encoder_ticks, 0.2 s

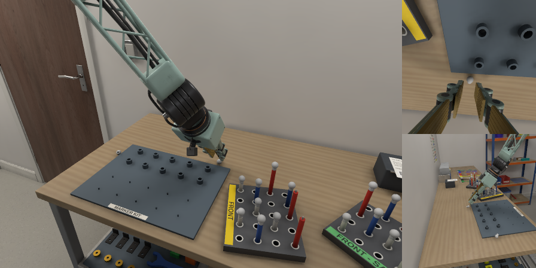R joints 13 41 104 74 32 62, 940 -28 65, 47 42 -78, -66 75 0, 28. Torso joints 77. Base. Camera 639 -701 547, 30 82 -48, 94 -33 1
2193,2515,3227,2886,2413,2755,28,77,0,0,2048

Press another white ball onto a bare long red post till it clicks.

2187,2523,3227,2906,2405,2743,28,77,0,0,2048
